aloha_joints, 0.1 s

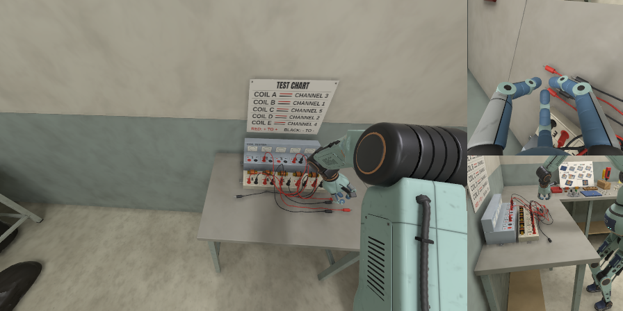R joints 9 35 96 -50 54 -53, 481 -244 100, -10 -63 -77, 15 76 -64, 15, tips 0 -16 147, 14 8 147, -14 8 147. Torso joints 282. Base. Camera 56 215 691, 75 5 -66, 6 -100 0
[0.163, 0.613, 1.681, -0.879, 0.937, -0.927, 0.11, 0.000, -0.016, 0.147, 0.014, 0.008, 0.147, -0.014, 0.008, 0.147, 0.282, 0.000, 0.000, 0.000]

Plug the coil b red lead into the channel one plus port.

[0.170, 0.661, 1.740, -1.027, 0.872, -0.847, 0.11, 0.000, -0.015, 0.147, 0.014, 0.007, 0.147, -0.014, 0.007, 0.146, 0.282, 0.000, 0.000, 0.000]
